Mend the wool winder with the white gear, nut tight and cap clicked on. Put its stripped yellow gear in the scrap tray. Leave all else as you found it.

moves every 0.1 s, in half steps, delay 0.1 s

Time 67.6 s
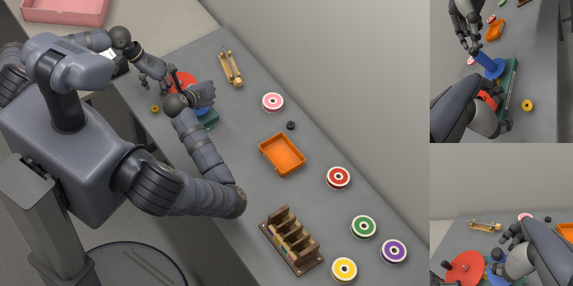C558 R481900552479574563595500531021t515522624i515572625m506544574r490540566l479539560e504883444 L447913568500600500407500538035t515478624i523428625m506428626r490460566l479461560e351861554

R498510504t500505500i500496500 L509428546498534500500
Rt500505500 L509438538500530500500
R500500500t500504500i500496500 L506454528500520500500
Rt500504500i500496500 L504472518500512500500
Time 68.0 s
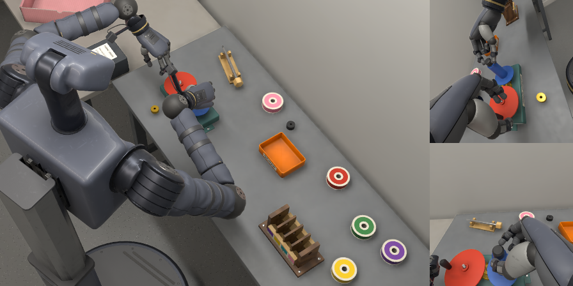C558 R481901553479574563595500531014t515527624i515569625m506544574r490540566l479539560e503883444 L449900577500600500418501557035t515478624i523428625m506428626r490460566l479461560e360856559

Rt500504500i500496500 L500488508
Rt500501500i500496500 L500496502
Rt500499500i500496500
Rt501507498i501494498
Rt503526491i504477491m500500497r500500497l500500498
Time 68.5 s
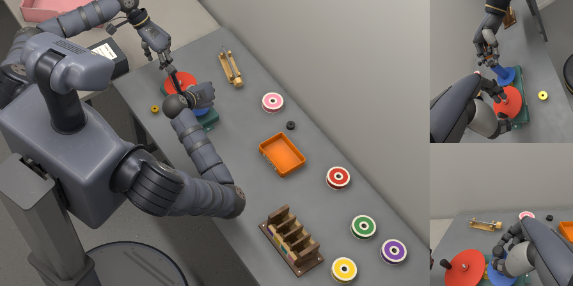C558 R481901553479574563595500531011t515528624i515565626m506544574r490540566l479539560e503883444 L449898578501600500419501559035t515478624i523428625m506428626r490460566l479461560e361856560

Rt505541480i507463480
Rt506545475i508459475m500500497r500500497l501500497
Ri508458475m500500497r500500497 Lt500503501i500496501m500503498
Ri509458474m500500497r500500497l501500497 Lt500513502i498485502m499517488
